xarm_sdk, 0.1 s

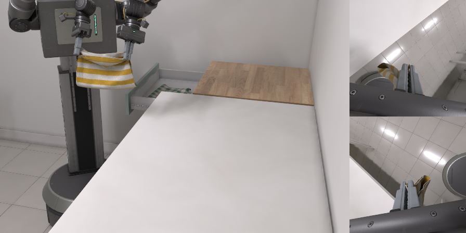R 358 -43 1115, 40 -29 -87, -91 -21 -36, 3. L 498 146 1115, 40 -30 -87, 7 -93 35, 3. Base. Camera 2145 -214 1596, -86 30 -41, 32 95 1
right.set_servo_cartesian([358.4, -43.4, 1115.0, -157.7, -20.4, -85.4])
right.set_gripper_position(26)
left.set_servo_cartesian([497.7, 146.3, 1115.4, 157.7, -20.8, 12.7])
left.set_gripper_position(25)
base.move(0.0, 0.0, 0.0)

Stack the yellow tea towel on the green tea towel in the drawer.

right.set_servo_cartesian([357.7, -43.7, 1115.3, -157.7, -20.4, -85.5])
right.set_gripper_position(4)
left.set_servo_cartesian([497.6, 146.6, 1115.9, 157.8, -20.9, 12.6])
left.set_gripper_position(0)
base.move(0.0, 0.0, 0.8)
